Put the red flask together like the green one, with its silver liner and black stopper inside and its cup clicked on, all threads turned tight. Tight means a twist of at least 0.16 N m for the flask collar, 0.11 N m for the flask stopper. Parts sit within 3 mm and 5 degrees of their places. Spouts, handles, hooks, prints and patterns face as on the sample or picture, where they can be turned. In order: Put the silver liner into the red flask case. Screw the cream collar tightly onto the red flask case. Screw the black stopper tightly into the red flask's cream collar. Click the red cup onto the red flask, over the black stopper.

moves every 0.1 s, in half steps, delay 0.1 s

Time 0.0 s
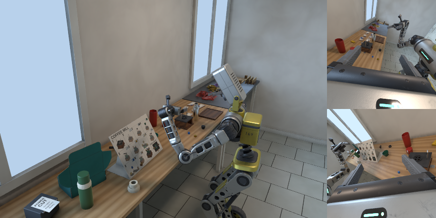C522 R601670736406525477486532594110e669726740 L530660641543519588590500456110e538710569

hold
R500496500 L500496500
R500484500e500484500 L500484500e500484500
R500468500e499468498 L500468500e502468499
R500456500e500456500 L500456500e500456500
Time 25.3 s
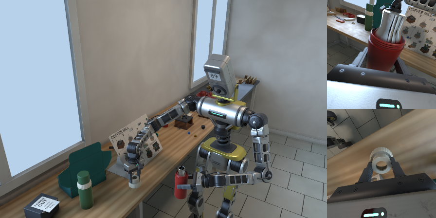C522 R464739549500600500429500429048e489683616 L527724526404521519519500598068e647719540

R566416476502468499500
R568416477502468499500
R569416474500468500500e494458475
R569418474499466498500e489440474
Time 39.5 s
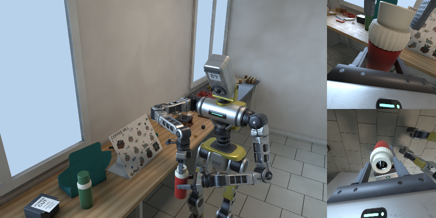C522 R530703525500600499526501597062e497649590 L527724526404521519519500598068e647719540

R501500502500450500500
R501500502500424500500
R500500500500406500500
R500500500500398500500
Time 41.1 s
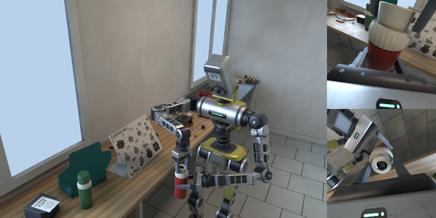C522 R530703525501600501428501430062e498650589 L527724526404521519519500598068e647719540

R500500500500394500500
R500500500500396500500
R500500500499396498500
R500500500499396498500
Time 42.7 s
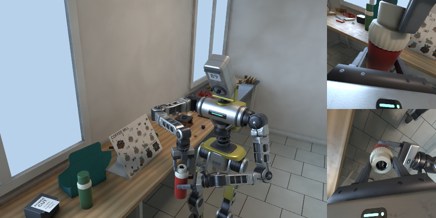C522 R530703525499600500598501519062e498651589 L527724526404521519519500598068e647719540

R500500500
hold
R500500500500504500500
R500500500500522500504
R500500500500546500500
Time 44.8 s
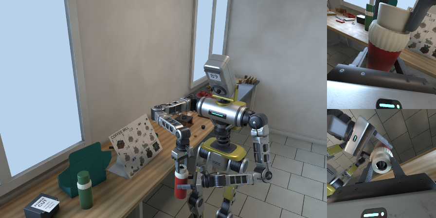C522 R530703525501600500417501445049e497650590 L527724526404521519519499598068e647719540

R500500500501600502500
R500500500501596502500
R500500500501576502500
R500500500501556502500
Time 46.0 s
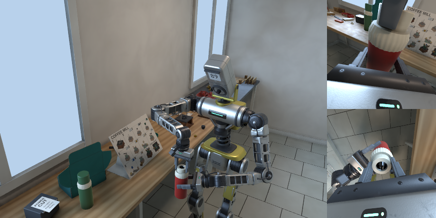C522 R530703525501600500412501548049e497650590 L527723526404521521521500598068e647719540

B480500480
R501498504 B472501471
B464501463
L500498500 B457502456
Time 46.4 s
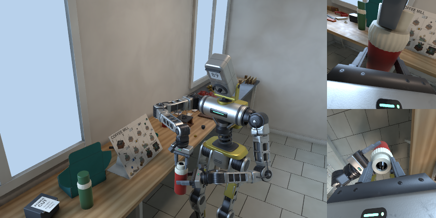C522 R530703533501600500414501551049e501650602 L527724534405521525525500597068e647719543

R501498504 B451502449
L500498500 B445503443
B440504438
L500498500 B436504434
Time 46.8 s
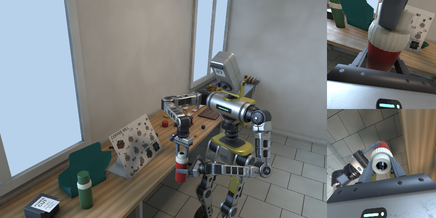C522 R533703563501600499424501565049e515650633 L530724565411521540541500591068e650719553

B434504431
B432504429
R500500500500504500500 B431505427
R502500499 B430505427
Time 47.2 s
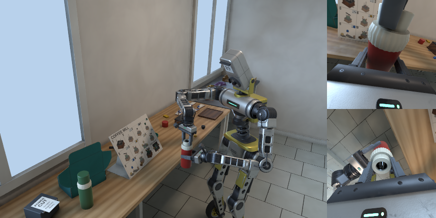C522 R545703599500600499439501579049e541650672 L542723602421521558559500581068e657719565

B431505428
B433504431
B436504434
B440504437
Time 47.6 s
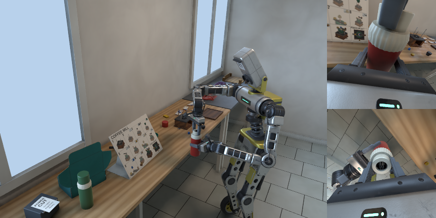C522 R565703634500600499458501591049e577650705 L563723637435521573575500566068e667719576

B445503442
B450502448
B456502455
B463502462
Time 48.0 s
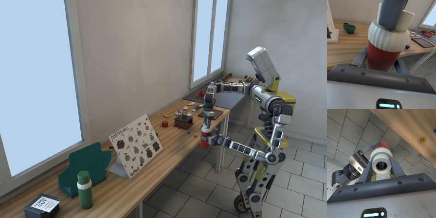C522 R586703658500600499475501597049e611650726 L585723661450521584586500552068e676719583

B471501469
R499502498 L497500497 B479500477
R499502498 B487500486
R499502496 L497500497
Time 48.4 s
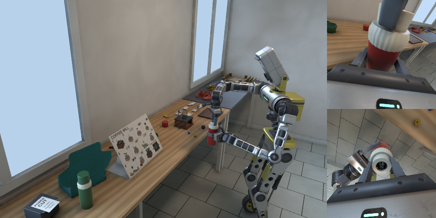C522 R600703670500600499485501599049e631650735 L598723673458521588590500543068e682719586

hold
R497502499500502500500
hold
R503500501500502500500
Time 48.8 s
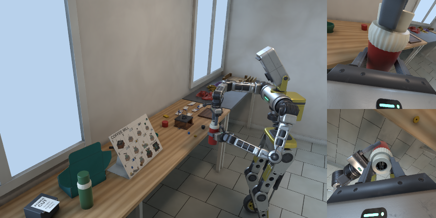C522 R600703670500600499486501599049e633650735 L599724673459521589591500542068e682719586

hold
hold
R500500500500500500517 L500500500500500500500
hold
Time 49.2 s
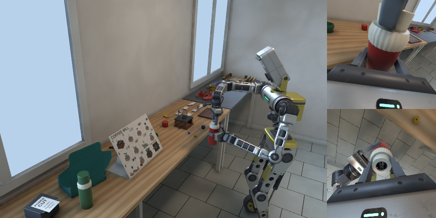C522 R601703670500600499485501599054e633650735 L599723674459521589591500542068e682719586

hold
hold
R500492500
R500476500
R504462505500498500500
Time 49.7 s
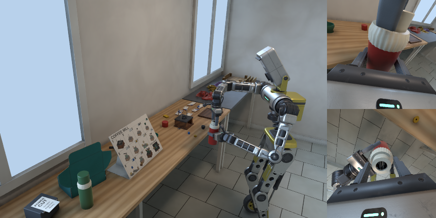C522 R601703670500600499485501599066e633649735 L599724674459521589591500542068e682719586

R512456517500494500500
R522468541500486500500
R536494568500476500500
R538518586500468500500
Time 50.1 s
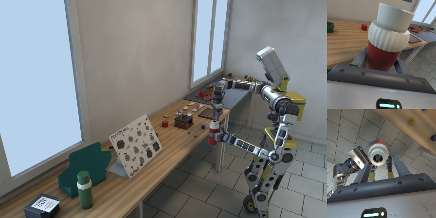C522 R603695674499600499480501598066e634646740 L599724673459521589591500542068e682719586

R525530593502466499500
R507536595501466497500 L500498500
R485542594499466498500
R471544594500466500500
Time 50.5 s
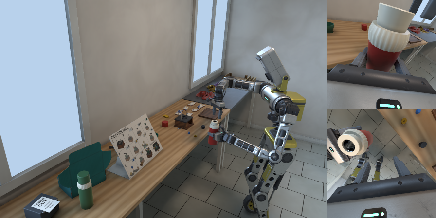C522 R608700694500600499457500590066e641649758 L599724674459521589591500542068e682719586

R467544596502466499500
R467546596502466499500
R466548594501466502500
R470550591501466502500
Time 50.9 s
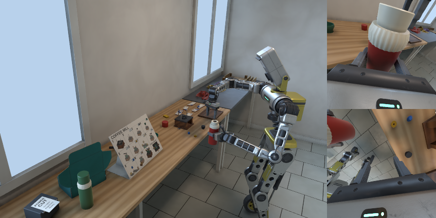C522 R602709712501600500438501578066e649654769 L599724674459521589591500542068e682719586

R476556586500466500500
R483564580500466500500
R488572576501466502500
R494578570501466502500
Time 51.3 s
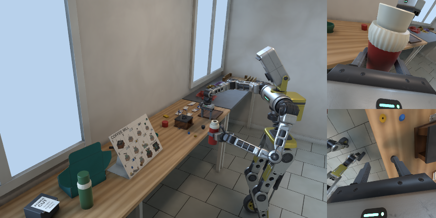C522 R596721732501600499420501560066e655659775 L599724674459521589591500542068e682719586

R498582564500466500500
R502574554500470500500
R502558544501478502500e508512504
R501538527501486502500
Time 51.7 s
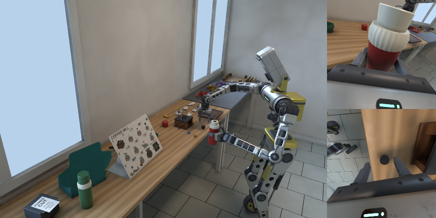C522 R595740748501600499407501536066e658665777 L599724674459521589591500542068e682719586

R498518513501492502500
hold
R501502502
hold
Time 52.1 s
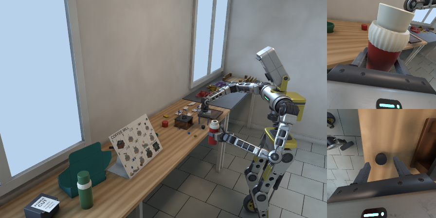C522 R595745752500600500404500529066e658666777 L599724674459521589591500542068e682719586

hold
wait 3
R499498498
R497498499
hold
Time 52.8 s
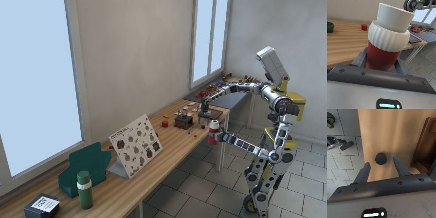C522 R595745752500600500404500529066e658666777 L599724674459521589591500542068e682719586

hold
hold
R499512498
R499524498
R501530497
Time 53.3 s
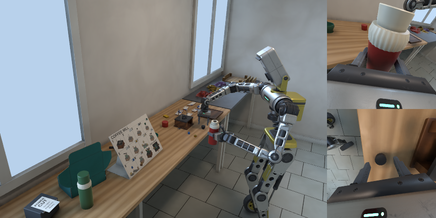C522 R595745752499600500404500529066e658666776 L599723674459521589591500542068e682719586

R499526498
R499516498
hold
hold
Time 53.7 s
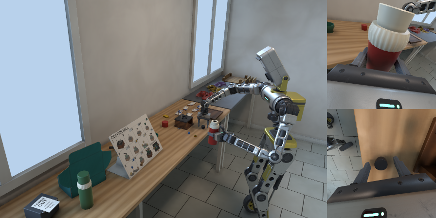C522 R595751751500600500404500529066e657669775 L599724674459521589591500542068e682719586

R500500500500500500462
hold
hold
hold
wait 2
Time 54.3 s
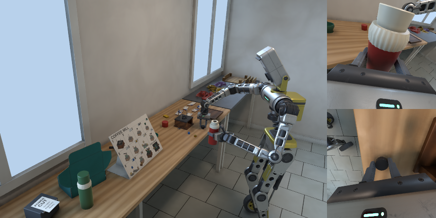C522 R595751751500600500404500529035e657669775 L599724674459521589591500542068e682719586

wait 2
R501484502500500500504
R500466500
R500446487500494500500
R503434472500486500500
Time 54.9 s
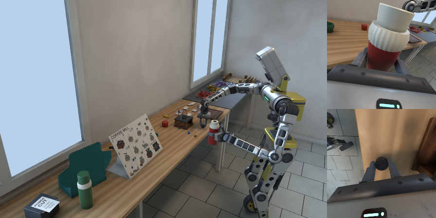C522 R595748752500600500404500529035e658667776 L599724674459521589591500542068e682719586

R504426450500476500500
R505426433499468498500
R505428422501464497500
R505428422500464500500
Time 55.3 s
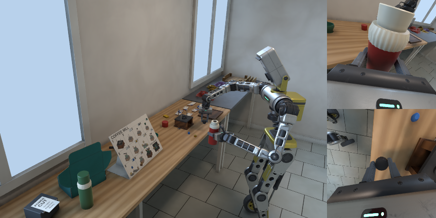C522 R595735743499600500401499516035e657661776 L599723674459521589591500542068e682719586

R506426420500462500500
R506428420500462500500
R506432420500462500500
R506434418499464498500
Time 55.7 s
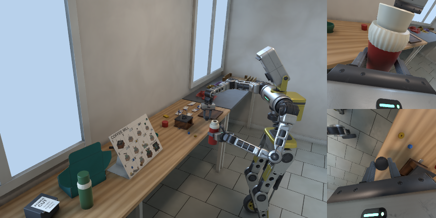C522 R597717724499600500401500484035e651656771 L599724674459521589591500542068e682719586

R506438413499464498500
R506442411500464500500e464470449
R505446410498464501500e464470443
R507450409498462501500e467474441
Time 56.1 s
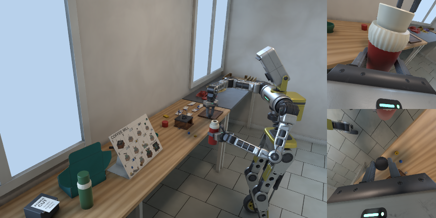C522 R598703705500600500410500457035e643650761 L599723674459521589591500542068e682719586

R508454406500462500500e469474434
R508454404500464500500
R507458403500464500500
R506464411500466500500
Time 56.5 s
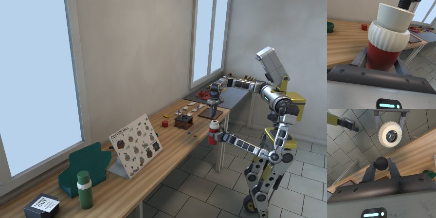C522 R600692685500600500425500434035e636644747 L599724674459521589591500542068e682719586

R504488437498476501500
R503512465498488501500
R500522487
R501518496500498500500
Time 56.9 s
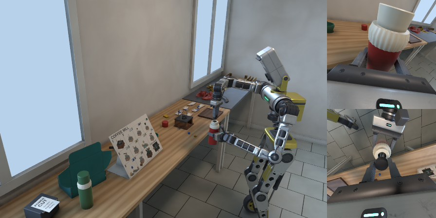C522 R601689670500600500439500421035e633642735 L599723674459521589591500542068e682719586

hold
hold
hold
hold
hold
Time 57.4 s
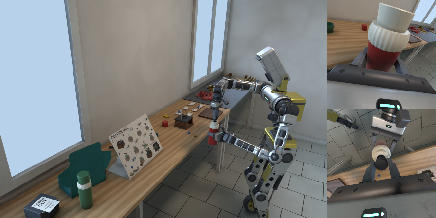C522 R601692670500600500440500420035e633644734 L599724674459521589591500542068e682719586

R501502502
R501506502
R501512502
R501514502
R501516502
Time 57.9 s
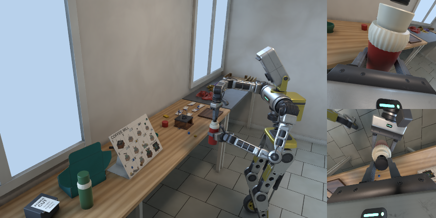C522 R601693670500600500440500420035e633644735 L599724674459521589591500542068e682719586

R500516500
R500512500
R500508500500504500500
R500504500500524500500
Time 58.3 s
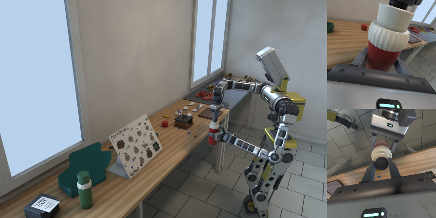C522 R601696670500600499439500421035e633646735 L599724674459521589591500542068e682719586

R500502500500550500500
R500502500502578499500
R500502500502598499500
R500502500500606500500
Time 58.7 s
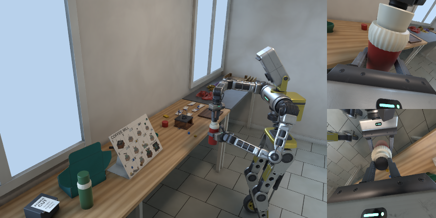C522 R601697670500600500411500455035e633646735 L599724674459521589591500542068e682719586

R501502502501608502500
R503502501502608499500
R500502500502608499500
R500502500502608499500
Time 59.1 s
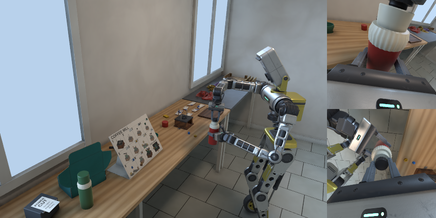C522 R601697670500600499403500524035e633645735 L600724674459521589591500542068e682719586

R502502499502608499500
R503502501502606499500
R503504501502606499500
R503504501502608499500
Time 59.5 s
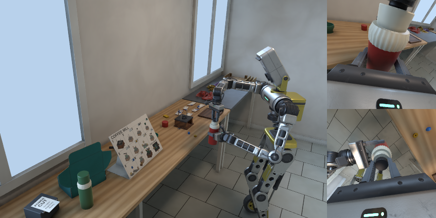C522 R601697670500600500459500591035e633645735 L600724674459521589591500542068e682719586

R502502499502608499500
R502502499502608499500
R502504499502608499500
R503504501502608499500
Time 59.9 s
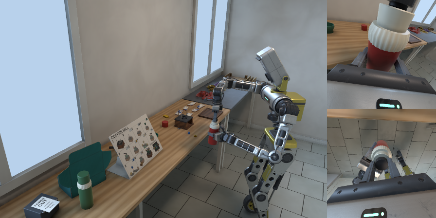C522 R601697670500600500538500592035e633644735 L600724674459520589591500542068e683719586

R503502501500608500500
R502502499500608500500
R502502499501604497500
R502504499501586497500
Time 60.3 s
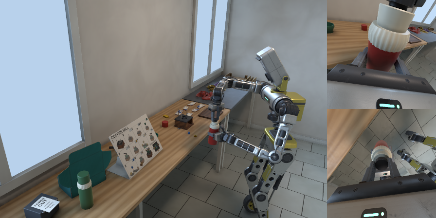C522 R601697670500600500593500536035e633643735 L599724674459520589591500542068e682719586

R502504499499564498500
R502502499500536500500
hold
hold
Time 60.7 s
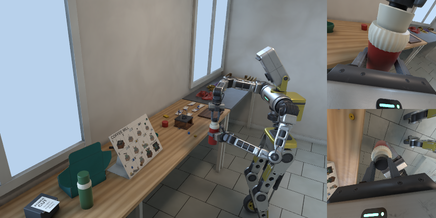C522 R601697670500600500600500498035e633642735 L599724674459521589591499542068e682719586

R502502499501500497500
hold
hold
R502502499500498500513
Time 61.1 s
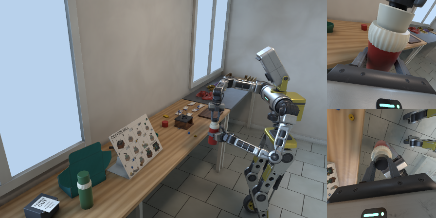C522 R601697670500600500600500496035e633642735 L599724674459521589591499542068e682719586

hold
hold
R500502500499500498500
R500500500499496498500
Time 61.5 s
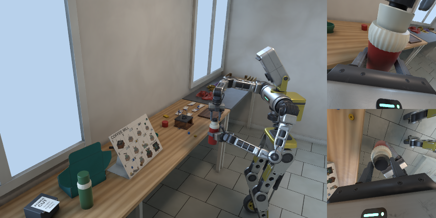C522 R601697670500600500600500497048e633642735 L599723674459521589591500542068e682719586

R500498500500476500500
R500498500500450500500
R500500500500424500500e499496498
R500500500500406500500
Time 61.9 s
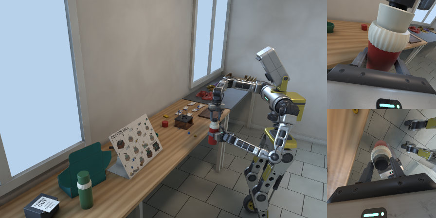C522 R601697670501600500597499523048e633643735 L599723674459521589591500542068e682719586

R500500500500398500500
R500500500500396500500
R500498500500396500500
R500500500498396501500
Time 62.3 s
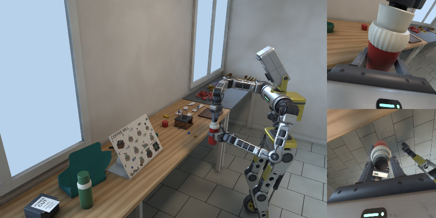C522 R601697670501600501554499584048e633643735 L599724674459521589591500542068e682719586

R500500500498396501500
R500500500501396502500
R502500499501394502500
R502500499500394500500
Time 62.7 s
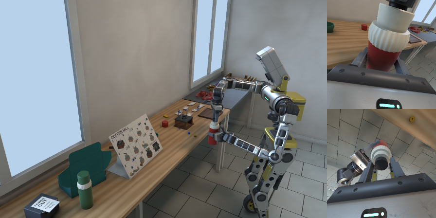C522 R601697670500600500479499598048e633644735 L599724674459521589591500542068e682719586

R500498500500396500500
R498498501500396500500
R500500500500396500500
R500500500500396500500
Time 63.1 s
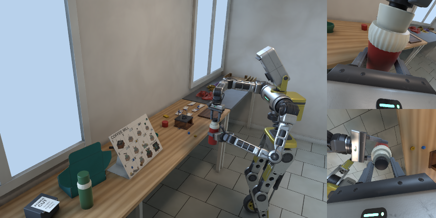C522 R601697670500600500422500562048e633645735 L599724674459521589591500542068e682719586

R500500500500396500500
R500500500500396500500
R502500499500394500500
R502500499500394500500
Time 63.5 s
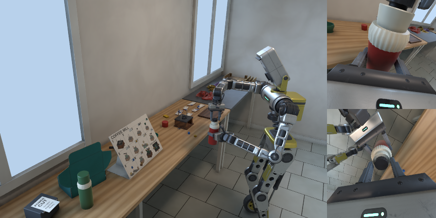C522 R601697670499600500402499479048e633646735 L599724674459521589591500542068e682719586

R500500500500396500500
R500498500500396500500
R500498500500396500500
R500500500500396500500
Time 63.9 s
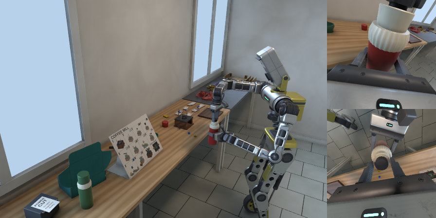C522 R601697670500600500446500416048e633647735 L599724674459521589591500542068e682719586

R500500500500396500500
R500500500500398500500
R500500500500414500500
R500500500500436500500
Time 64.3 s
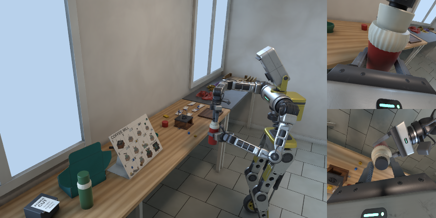C522 R601697670500600500519500402048e633647735 L599724674459521589591500542068e682719586

R500500500500466500500
hold
hold
R502500499500500500480
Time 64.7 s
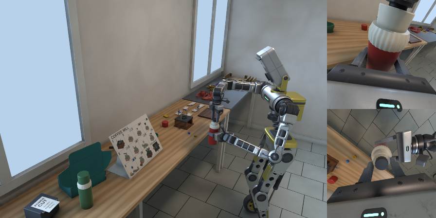C522 R601697670500600500540500408048e633647735 L599724674459521589591500542068e682719586

hold
hold
hold
R500500500500504500500
R500500500500524500504
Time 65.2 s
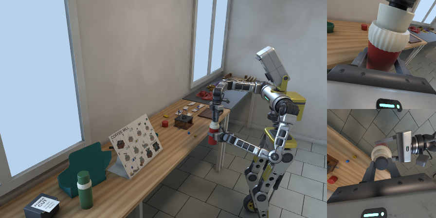C522 R601697670500600500540500408034e633647735 L599724674459521589591500542068e683719586

R500500500500548500500
R500500500500574500500
R500500500500594500500
R500500500500602500500
